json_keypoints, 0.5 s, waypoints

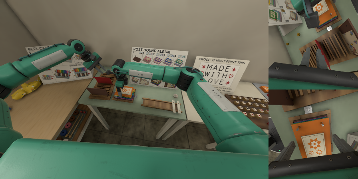R 561 120 865, 1 -1 -100, 99 -12 1, 110. L 636 266 977, 16 -41 -90, -67 62 -40, 18. Camera 133 8 1390, 64 4 -77, 6 -100 0
{"right": {"points": [560.4, 120.5, 985.0, 496.5, 127.4, 864.5, 625.7, 112.4, 865.4]}, "left": {"points": [616.1, 314.4, 1085.2, 623.1, 277.5, 969.7, 648.5, 253.9, 985.0]}}

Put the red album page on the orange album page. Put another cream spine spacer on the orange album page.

{"right": {"points": [519.7, -43.0, 994.9, 456.5, -35.4, 874.2, 585.5, -51.5, 875.6]}, "left": {"points": [614.6, 316.6, 1080.0, 624.7, 315.3, 958.9, 660.2, 305.6, 967.9]}}
